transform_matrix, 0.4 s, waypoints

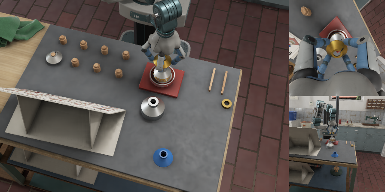R 434 155 160, 0 -1 -100, -4 100 -1, 63, tips 0 -40 157, 40 0 157, 0 41 157, -42 0 157. Base. Camera 1201 277 1238, -48 -12 -87, -25 97 0
matrix: -0.999 -0.039 -0.004 0.434 -0.039 0.999 -0.010 0.155 0.004 -0.010 -1.000 0.160; gripper: 0.063; thumb: 0.000 -0.040 0.157; index: 0.040 0.000 0.157; middle: 0.000 0.041 0.157; ring: -0.042 0.000 0.157
base: 0.000 0.000 0.000

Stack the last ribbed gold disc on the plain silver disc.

matrix: -0.999 -0.043 0.003 0.435 -0.043 0.999 -0.004 0.159 -0.003 -0.004 -1.000 0.144; gripper: 0.048; thumb: 0.000 -0.034 0.155; index: 0.032 0.000 0.154; middle: 0.000 0.031 0.154; ring: -0.033 0.000 0.155
